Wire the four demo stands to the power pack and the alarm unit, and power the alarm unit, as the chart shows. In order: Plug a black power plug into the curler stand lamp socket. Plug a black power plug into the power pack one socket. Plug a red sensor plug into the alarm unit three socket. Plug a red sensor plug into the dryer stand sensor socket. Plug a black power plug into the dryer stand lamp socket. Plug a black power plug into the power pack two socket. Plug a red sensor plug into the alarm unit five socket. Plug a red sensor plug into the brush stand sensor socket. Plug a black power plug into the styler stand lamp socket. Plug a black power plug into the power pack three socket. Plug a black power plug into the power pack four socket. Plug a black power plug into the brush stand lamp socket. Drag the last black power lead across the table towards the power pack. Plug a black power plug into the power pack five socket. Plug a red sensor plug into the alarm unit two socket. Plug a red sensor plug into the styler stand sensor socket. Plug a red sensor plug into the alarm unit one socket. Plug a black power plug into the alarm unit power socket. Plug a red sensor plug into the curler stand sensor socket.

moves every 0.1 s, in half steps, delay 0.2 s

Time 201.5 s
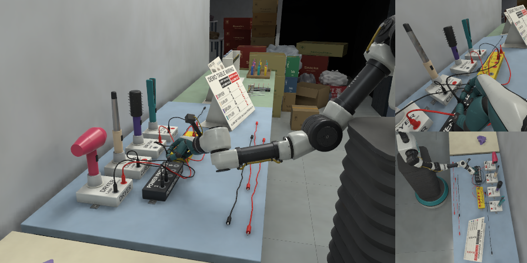C520 R475617512421561498495497600002t518534606i519557608m507545562r490543556l478542551e593582482

hold
R503500498500500500500
hold
hold
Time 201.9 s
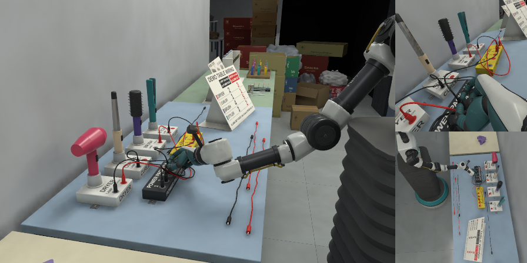C520 R475624512420559498496499600002t518534606i519556608m507545562r490543556l478542551e592581483

hold
hold
R502496499
R501496502
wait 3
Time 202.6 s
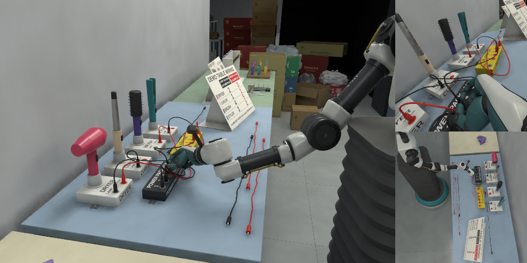C520 R475624512420560498496498600002t518534607i519556608m507545562r490543556l478542551e592581483

R498502497
R494506499
R494506499
R499502498
R502500493
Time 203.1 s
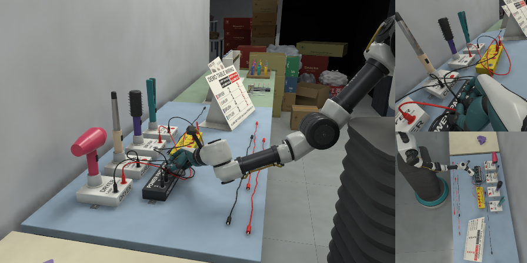C520 R474625512420560498496498600002t518534607i519556608m507545562r490543556l478542551e591580484

R505498486
R504496482
R504496482
hold
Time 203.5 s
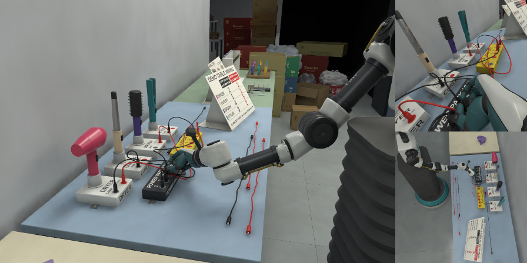C520 R474626511420560498496498600002t518534607i519556608m507545562r490543556l478542551e590580483

hold
R501492502
R499492506
R500494507
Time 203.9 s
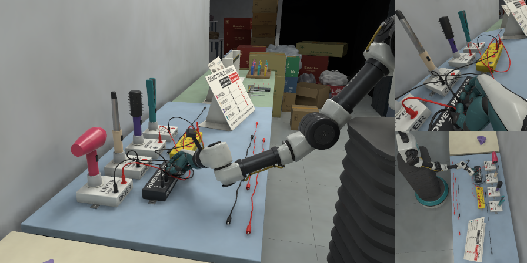C520 R474626509420560498496498600002t518534607i519556608m507545562r490543556l478542551e591580482

R501496504
R501496502
hold
hold
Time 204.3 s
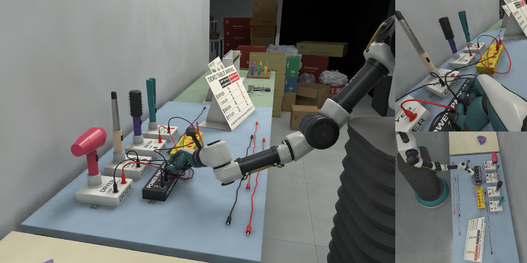C520 R474626511420560498496498600002t518534607i519556608m507545562r490543556l478542551e590580483

hold
R502498499t500508496i501492496
R502504499
R502508499t500509496
R502508499
R504506499
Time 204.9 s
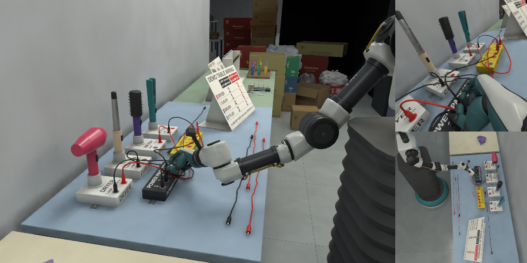C520 R474626511420560498496499600002t518534607i519556608m507545562r490543556l478542551e590580483

R504506499t500511495i501490495
R504506499t501512494i502489493
R506506498t501514493i503487492
Rt500515492i501486491
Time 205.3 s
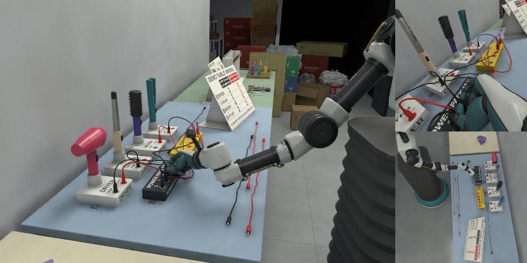C520 R474627511419559498496498600002t518534607i519556608m507545562r490543556l478542551e589579484

Rt500517490i500485490
Rt501518489i504483489
R506504498
hold
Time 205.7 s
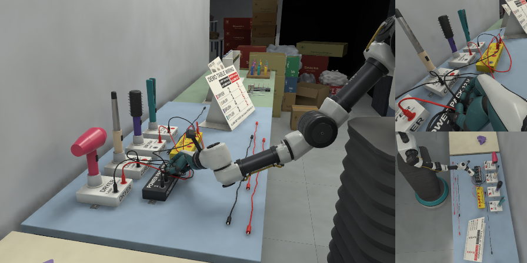C520 R474627511419559498496498600002t519534607i519556608m507545562r490543556l478542551e589579484

Rt501519488i504482488
R510504497t501520488i504481487
R512506496t501521487
R516508495
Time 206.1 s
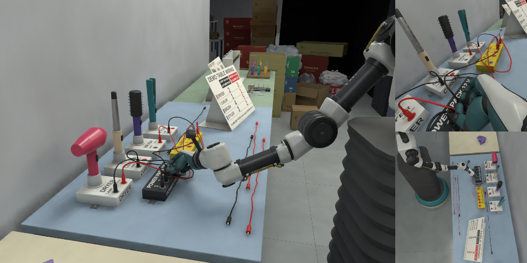C520 R474627511419559498496498600002t519534607i519556608m507545562r490543556l478542551e590580484

R516510495500500497500
R516514495
R514516495
R514516495
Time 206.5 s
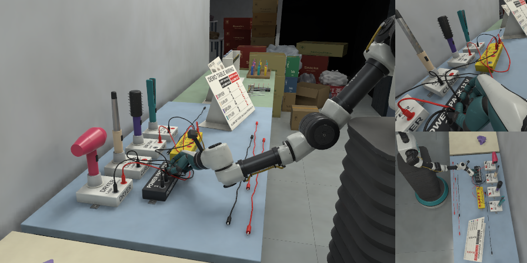C520 R475627511419559498496498600001t521535607i519557609m507545562r490543556l478542551e591581483

hold
hold
hold
hold
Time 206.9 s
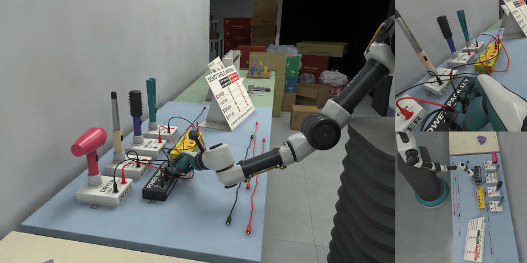C520 R476628511419559498496498600001t522536607i519557609m507545562r490543556l478542551e592581483

hold
R510516493t499522485i504478483
R512522489t500524484i505477482
R513530488t500524483
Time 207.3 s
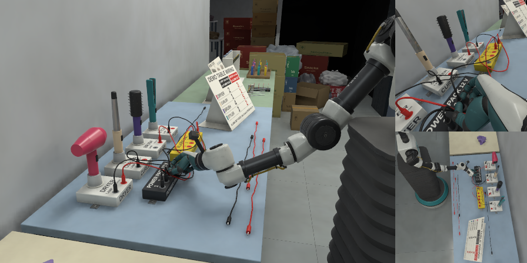C520 R476628511419559498496498600000t522536607i519557609m507545562r490543556l478542551e592581483

R514534489i505476482
R512532489i505475481
hold
hold
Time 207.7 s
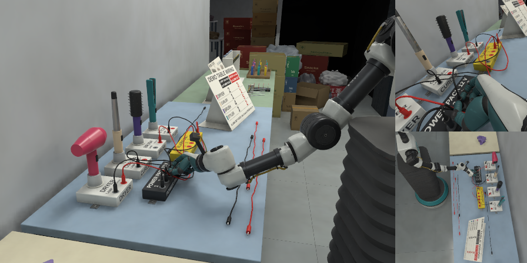C520 R477630511419559499497497600000t525537606i519558609m507545562r490543556l478542551e592581484

hold
R510516490
R508508491
R506504491
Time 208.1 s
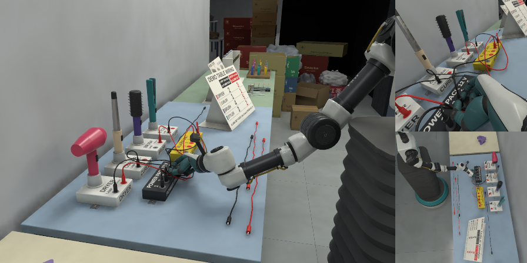C520 R477630511419559499497497600000t526538606i519558609m507545562r490543556l478542551e592581484

R502500493
R502500493499500498500
R501500494
hold
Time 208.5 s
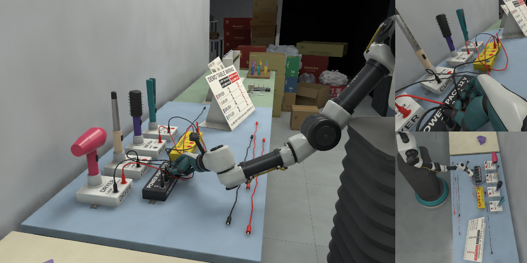C520 R477630511420560498496498600000t525537606i518558609m507545562r490543556l478542551e592582483

hold
R504502495
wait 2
R504504492
R506508488
R508514487
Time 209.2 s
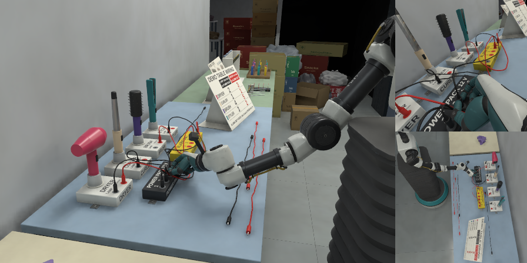C520 R477629511420560498497498600000t525537606i518558609m507545562r490543556l478542551e592581483

R508518487
R508524487
R509530486t496521485i505475482
R510534487
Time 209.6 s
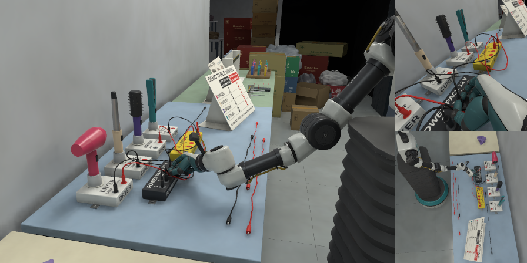C520 R477629511419559499497497600000t525538606i519558609m507545562r490543556l478542551e591581483

R510536487
R509534488
hold
hold
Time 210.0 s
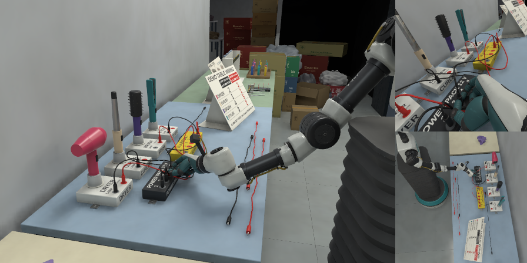C520 R477631510419559499497497600000t526538606i519558609m507545562r490543556l478542551e591580484

hold
R509518488
R509510488
R506504491
R503502490
